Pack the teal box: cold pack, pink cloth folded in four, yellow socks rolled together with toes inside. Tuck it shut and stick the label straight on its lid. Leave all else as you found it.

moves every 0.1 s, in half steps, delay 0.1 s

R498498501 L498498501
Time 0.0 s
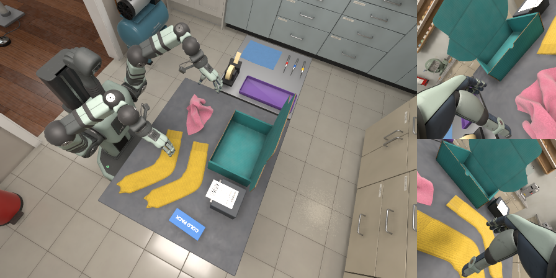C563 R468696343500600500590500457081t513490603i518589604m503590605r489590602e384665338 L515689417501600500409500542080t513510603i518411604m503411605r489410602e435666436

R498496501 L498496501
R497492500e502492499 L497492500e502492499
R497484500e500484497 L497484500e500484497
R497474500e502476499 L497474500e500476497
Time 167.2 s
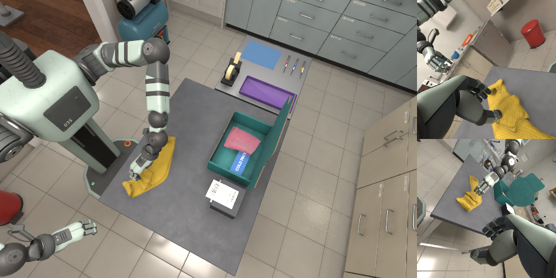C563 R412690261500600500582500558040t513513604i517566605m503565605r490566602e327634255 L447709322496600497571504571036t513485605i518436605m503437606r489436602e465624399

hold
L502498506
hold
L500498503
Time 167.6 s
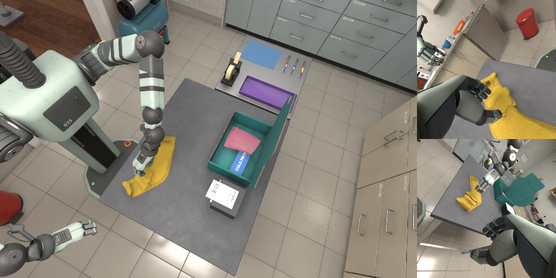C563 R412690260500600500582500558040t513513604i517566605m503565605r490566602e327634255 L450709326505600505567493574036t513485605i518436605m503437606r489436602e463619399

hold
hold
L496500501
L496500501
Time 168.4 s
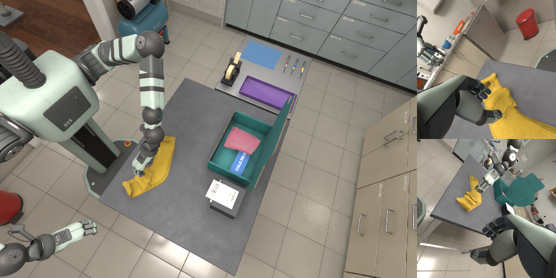C563 R412690261500600500582500558040t513513604i517566605m503565605r490566602e327634255 L449709325505600505567493574036t513485605i518436605m503436606r489436602e463619398

L497544482484502516500
L497550482485502513500
L496546491
L497538500497500502500t500498500i500502500m500502500r500501500
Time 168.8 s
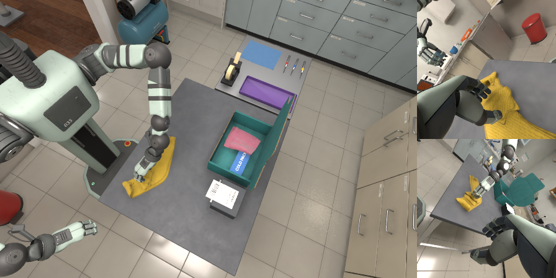C563 R413690261500600500582500558040t513513604i517566605m503565605r490566602e327634255 L448719321495600495569507572037t513486605i518436605m503436606r489435602e467629397

L500520503t500495499m500502499r500502500
L501506504t500491498i500504499m500503499r500506500
L502500506t500497500i500502500m500503500r500502500
Lt500499500m500501500r500504500
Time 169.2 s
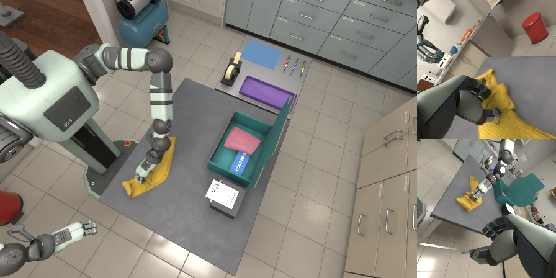C563 R412690261500600500582500558040t513513604i517566605m503565605r490566602e327634255 L448723321495600494568508572029t513480604i518439605m503438605r489439602e468633396

L502500506502500499500t501494499i500505500m500502500r500504500
Lt501486497i500509499m500504499r500505500
L501498504t501485496i500509498m500505499
L501498504t501488497i500508498m500506499r500504500
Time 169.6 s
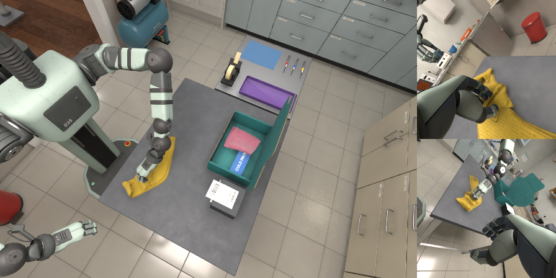C563 R412690261500600500582500558040t513513604i517566605m503565605r490566602e327634255 L449723322495600495569507573016t513471602i518445605m503442605r489444602e468633396

L502498506500500497500m500505499r500504500
L502500506t500496499i500504499m500504499
L501500504502500499500t500497500i500503500m500503500r500503500
L502500503502500499500t500497500i500503500m500503500r500503500
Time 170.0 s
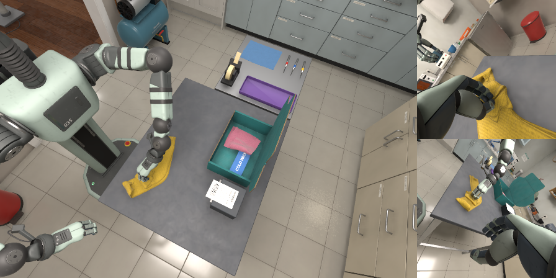C563 R412690261500600500582500558040t513513604i517566605m503565605r490566602e327634255 L449723322496600496569506573001t514463600i518451603m503447604r489448602e468632396

L502498503t500496499i500504499
L502498506t500495498i499505498m500503499r500503500
Li499506499m500503500r500503500
Lt500495498
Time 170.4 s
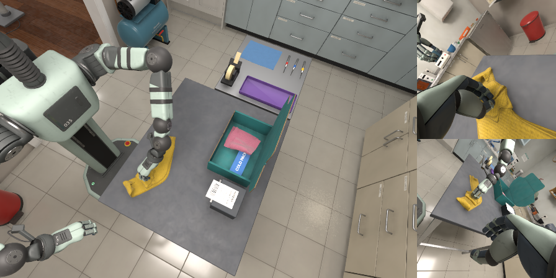C563 R412690260500600500582500558040t513513604i517566605m503565605r490566602e327634255 L450723323497600496569505573000t514463601i517451604m503450603r489451602e468632396

Lt501494498
Lt501493498i500507498m500502500r500502500
Lm500502500
Lt501493497i500508497m500503499r500502500
Lt501494498r500502500
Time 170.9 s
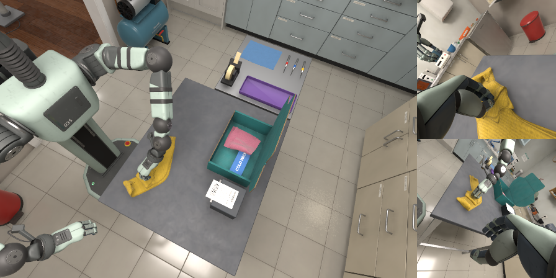C563 R412690261500600500582500558040t513513604i517566605m503565605r490566602e327634255 L450723323497600496569505573000t514460601i517454604m503453604r489454602e468632396

hold
L498498501
L496490498i499507498m500502500r500501500
L492482496
L488472494t501494498r500501500
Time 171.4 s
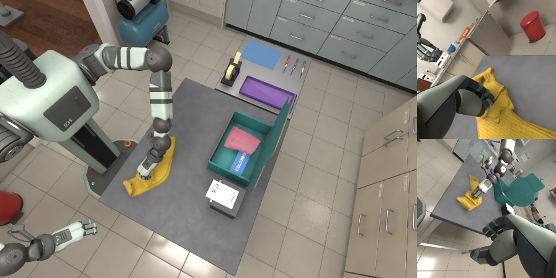C563 R412690261500600500582500558040t513513604i517566605m503565605r490566602e327634255 L450722322497600496569505573000t513459601i517453604m503454603r489456602e468632396

L486466490i500508497r500502500
L489468491t502493497m501502499e496490501
L491476494t502493497i500509497
L496486498t500507503i500502500m500500501r500503500
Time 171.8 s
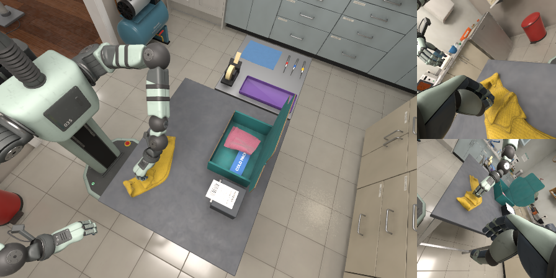C563 R412690261500600500582500558040t513513604i517566605m503565605r490566602e327634255 L447716320497600496569505573000t513459601i517453605m503455604r489457602e466628396

Lt500505504i500504501m500502502r501500500
Lt500503503i500505500
Lt501500500i500503499m500501500r500499500
Lt501491497i499508497m500504498
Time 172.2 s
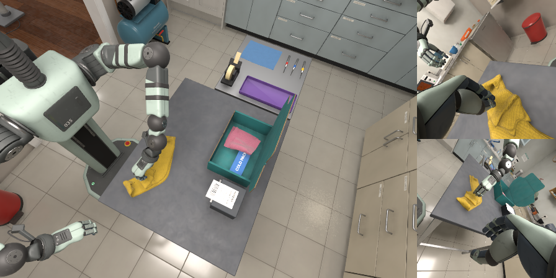C563 R413690261500600500582500558040t513513604i517566605m503565605r490566602e327634255 L447714320497600496569505573000t512464605i518455606m504456606r490458602e466628396

Lt501496499i500503499m500502499
Lt501495499i500503499m500502500
Lt501496499
Lt501496499i500501500
Lt501497499
hold
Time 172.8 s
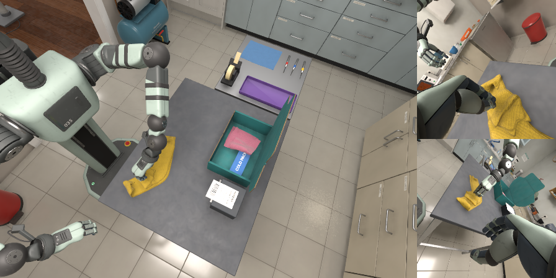C563 R412690261500600500582500558040t513513604i517566605m503565605r490566602e327634255 L447714320497600496569505573000t512465605i518458605m503458605r489458602e466628396

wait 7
Lt501497499
Lt501496499
hold
Li499503499
hold
hold
Lt501497499i500502499
hold
hold
hold
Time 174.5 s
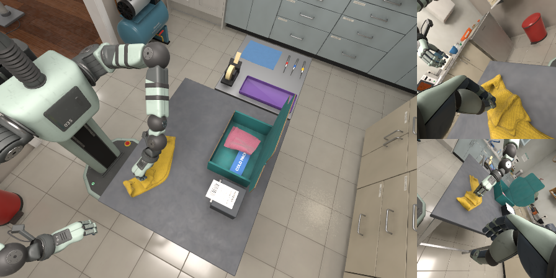C563 R412690261500600500582500558040t513513604i517566605m503565605r490566602e327634255 L447714320497600496569505573000t512466605i518459605m503458605r489458602e466628396

Lt501497499
hold
hold
hold
hold
Lt500496499
hold
hold
Lt501497499i500499500
hold
hold
hold
Lt501496499
hold
hold
hold
hold
hold
Lt500497499i501499500
hold
hold
hold
Lt500498499
hold
Li500499500
Lt501496499
hold
Li500499500
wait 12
Lt500497499
hold
hold
hold
hold
L506502513495496503500
L516508526490492507500t501499499i501497500m500499499r500498500
L528514544485488513500t500505500i501491502m500494501r500494500
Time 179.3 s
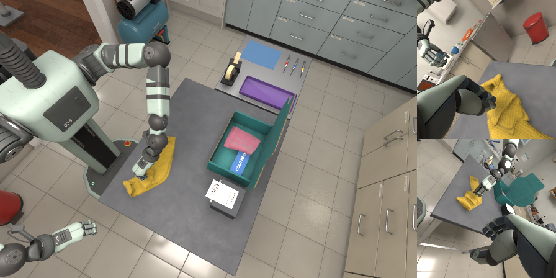C563 R412691260500600500582500558040t513513604i517566605m503565605r490566602e327634255 L448715321495600494567507574000t511465604i518459605m503458605r489458602e467628398

L532518553480486517500t500509500i500489501m500490501r500491500
L529526545480486517500i500490501m500492500
L519532531485490513500i500491500r500495500
L508532514490496510500t501502500i500497499
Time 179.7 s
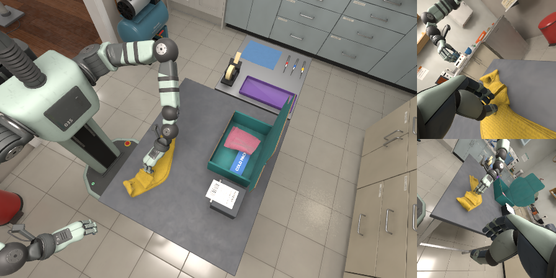C563 R413690261500600500582500558040t513513604i517566605m503565605r490566602e327634255 L454720329486597480558524578011t511473604i519449606m503449605r489450602e471636412

L501528504t501500500
L497516500502500499500t501502500i499499499m500497500r500497500
L496504498505500494500t500501500i499499500m500498500r500498500
L493500497510500493500t501505500i499496500m500495500r500495500
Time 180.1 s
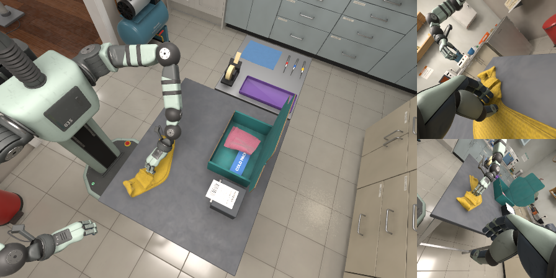C563 R412690261500600500582500558040t513513604i517566605m503565605r490566602e327634255 L455724330484596478557527577014t512474604i518447605m503447605r489447602e473642414

L492500496510500493500i500499500m500498500r500498500
L494500495507500495500t501508501i500496500m500495500r500496500
L495500496505500497500t501505501i500498500m500498500r500499500
L495500496505500497500t501508501i500495500m500495500r500496500
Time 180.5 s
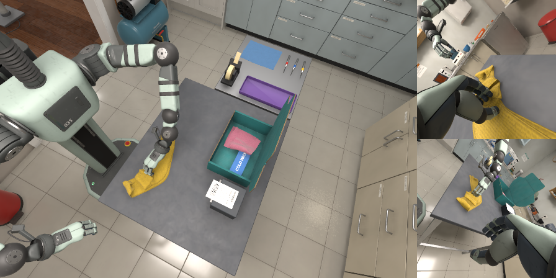C563 R412690260500600500582500558040t513513604i517566605m503565605r490566602e327634255 L453724329488598484558520579022t512478604i518444606m503443605r489443602e472639410

L493502497505500497500t501505500i500499500m500499500r500498500
L496502498505500497500t501508500i500496500m500496500r500495500
L496502498t501505500i500499500m500499500r500499500
L496500498503500498500t501508500i500495500m500496500r500496500
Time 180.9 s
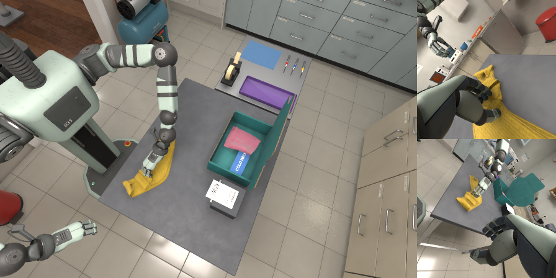C563 R412690261500600500582500558040t513513604i517566605m503565605r490566602e327634255 L453724327490599487559516579031t513483604i518440606m503440605r489439602e471637407

L494500499t501506500i500498500m500498500r500498500
L493502497502500499500t501508500i500495500m500495500r500495500
L495502496502500499500t501505500i500498500m500498500r500498500
L496500498503500498500t501507500i500495500m500495500r500495500
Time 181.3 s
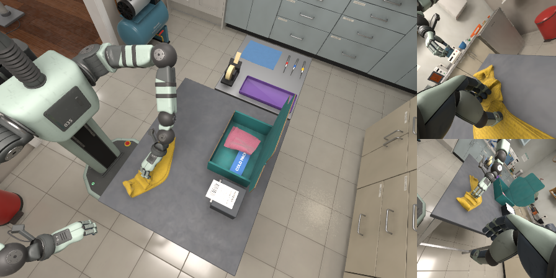C563 R412690261500600500582500558040t513513604i517566605m503565605r490566602e327634255 L452724326492599489559514580041t512489604i518436606m503436605r489435602e471636406

L496500498t501504500i500498500m500498500r500498500
L496500498t501507500i500495500m500495500r500495500
L496500498502500499500t501504500i500498500m500498500r500498500
L496500498t501506500i500495500m500495500r500495500
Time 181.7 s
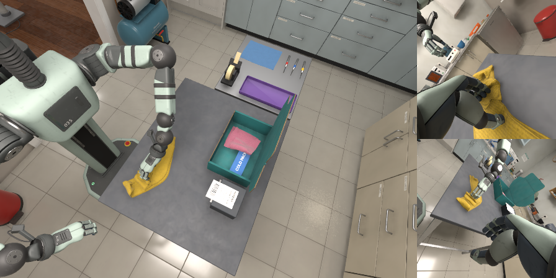C563 R412690260500600500582500558040t513513604i517566605m503565605r490566602e327634255 L451724325493599491559512580050t513494604i518432606m503432605r489431602e470635404

L496500498t501504500i500497500m500497500r500497500
L495500496t501506500i500494500m500494500r500495500
L495500496500500497500t500504500i500497500m500497500r500497500
L496500498t500506500i500495500m500495500r500495500
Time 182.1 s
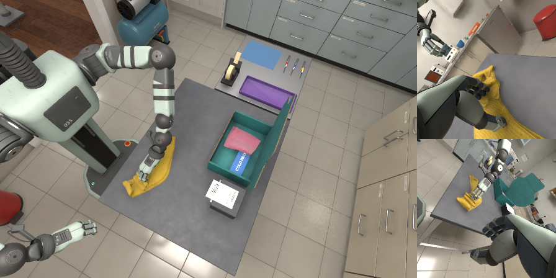C563 R412690261500600500582500558040t513513604i517566605m503565605r490566602e327634255 L450724324493599491559511580059t513499604i518427606m503427605r489427602e470635402

L496500498t500504500m500497500
L496500498500500500500t500506499i500494499m500494500r501494500
L496500498t500508499i500493500m500492500r501492500
Lt500508499i500493500m500493500r500493500
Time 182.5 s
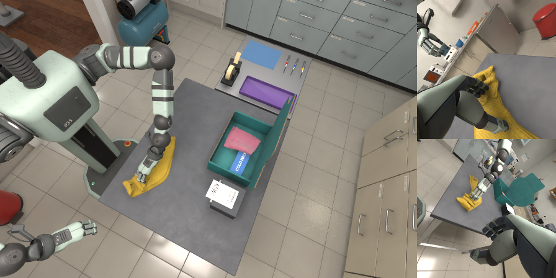C563 R412690261500600500582500558040t513513604i517566605m503565605r490566602e327634255 L450724323494600492559509580070t513504604i518421605m503422605r489421602e470635401

L498496501t500506499m500495500
L500478503
L497460500500502500500t501500500e497482510
L484448487503512498500t500497501
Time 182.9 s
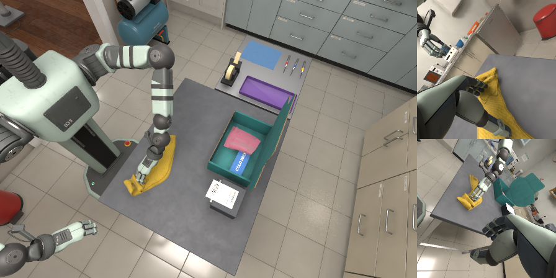C563 R413690260500600500582500558040t513513604i517566605m503565605r490566602e327634255 L450721323495600492559509580080t513511603i518415606m503415605r489415602e469633401

L470444472505526494500t500495502
L453458450509544489500
L442474435510556486500
L447486442509550489500
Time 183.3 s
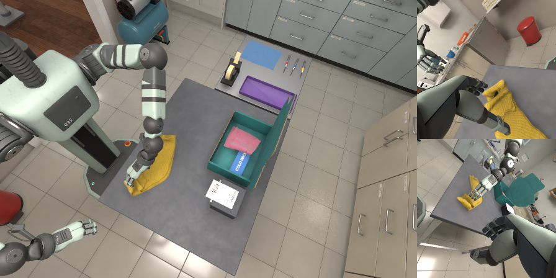C563 R412690261500600500582500558040t513513604i517566605m503565605r490566602e327634255 L442712315499600498577502564079t513507604i518415606m503415605r489415602e464626393

L458490458509538491500
L479494483504520495500
hold
L501498504
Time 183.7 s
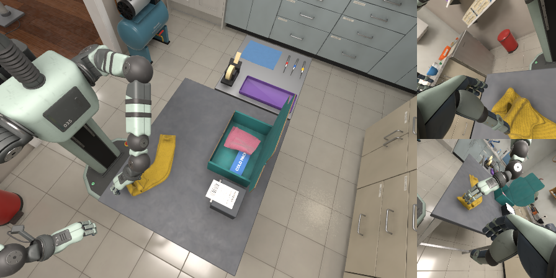C563 R412691260500600500582500558040t513513604i517566605m503565605r490566602e327634255 L435710307505600503589495544078t513506605i518415606m503415605r489415602e455625377

hold
L500502503500498500500t500503499i500497499m500497500r500497500
L500516510498492501500i500496499m500496500r500496500
L503532518497484502500t500503499
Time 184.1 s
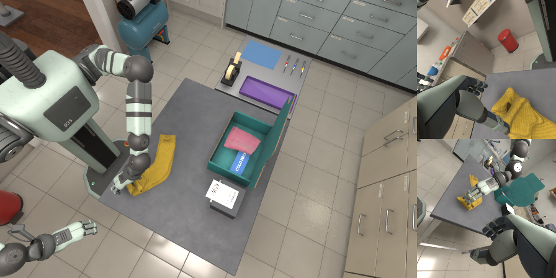C563 R412690260500600500582500558040t513513604i517566605m503565605r490566602e327634255 L435711308504600502589495545080t513507604i518414605m503414605r489414602e455625377

L504548524498480504500
L504556524498478504500
L502552516498486504500
L500540507498494501500t500498501i500502501m500502500r500502500
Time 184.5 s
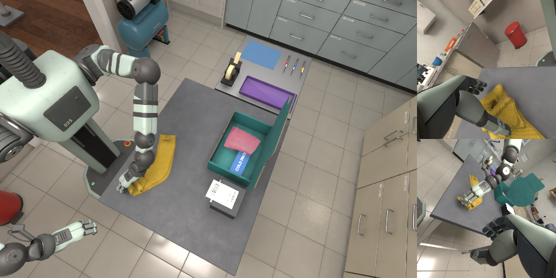C563 R413690261500600500582500558040t513513604i517566605m503565605r490566602e327634255 L436721312502600501582498558080t513509604i518411604m503411605r489411602e460629380

L500522503
L501506504t500496501
L503500505i500504500m500504500r500503500
L505500507t500496501i500502500m500501500r500505500
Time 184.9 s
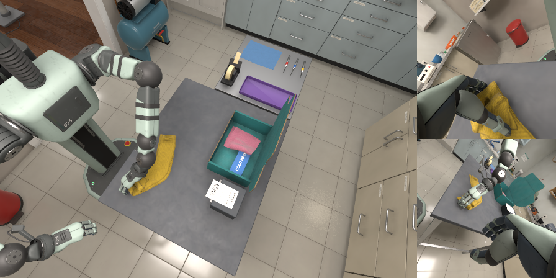C563 R412690260500600500582500558040t513513604i517566605m503565605r490566602e327634255 L436725312502600501581498559080t513508604i518414605m503413605r489413602e461633380

L505502507t499500500m500501500r500501500
L505502507t499497500i500502500m500503500r500502500
L505502507i500506500m500505500r500504500
L505502507t500496500m500505500
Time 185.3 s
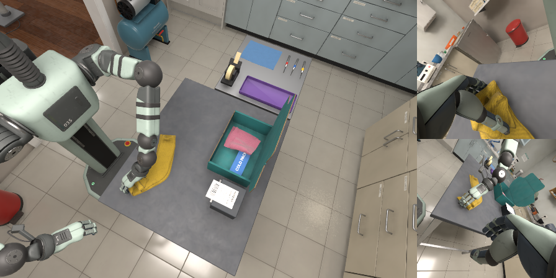C563 R412690261500600500582500558040t513513604i517566605m503565605r490566602e327634255 L437725313502600501581498559076t512506604i518417605m503417605r489417602e461633380

L505500507t500497500i500505500m500505500r500505500
L503500508t500495500i500505500m500505500r500505500
L502502506t500495500i500505500m500505500r500505500
L502500506t500494500i500505500m500505500r500505500e505510504
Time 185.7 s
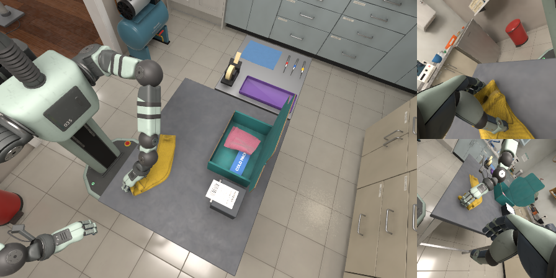C563 R412690261500600500582500558040t513513604i517566605m503565605r490566602e327634255 L438725313502600501581498559066t512503604i518425605m503423605r489423602e461633381

L502500506t500493500i500504500m500505500r500504500
L502500506t500493500i500504500m500505500r500505500
L503500505t500493500i500504500m500505500r500504500
L503502505t500493500i500504500m500505500r500505500
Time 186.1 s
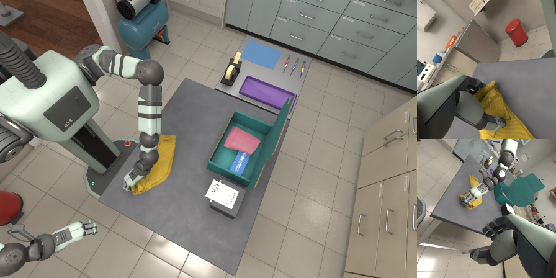C563 R412690261500600500582500558040t513513604i517566605m503565605r490566602e327634255 L439725314502600501581498559055t512497604i518430605m503429605r489429602e462633382

L503502505t500493501i500504500m500504500r500504500
L502500506t500493501i500505500m500505500r500505500
L502500506m500504500r500504500
L503502505t500493500i500505500m500505500r500504500
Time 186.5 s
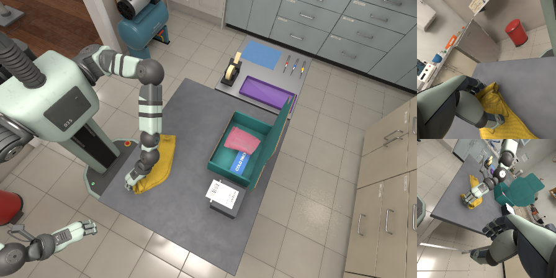C563 R412690261500600500582500558040t513513604i517566605m503565605r490566602e327634255 L440725315502600501581498559045t512493605i518435605m503435605r489434602e462633382

L503502505t501491500i500504500m500504500r500504500
L502502506t501497500i500502500m500501500r500505500
L502502506t501491499i500505499m500503499r500507500
L502504506t500498500i500503500m500503500r500502500
